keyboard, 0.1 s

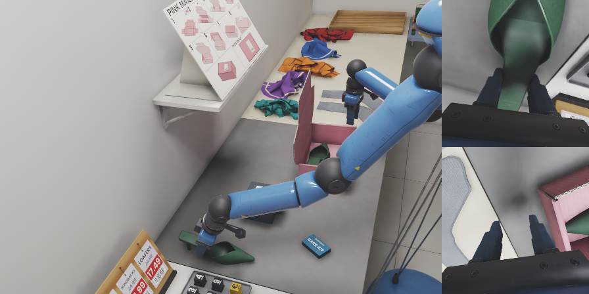R 457 982 1601, 0 100 0, -53 0 -85, 45. L -154 1038 1000, -35 90 27, -36 13 -92, 42. Base. Camera 1076, -5 56 83, 100 9 0

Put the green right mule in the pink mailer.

L> d10 r8 w1 e2 x5
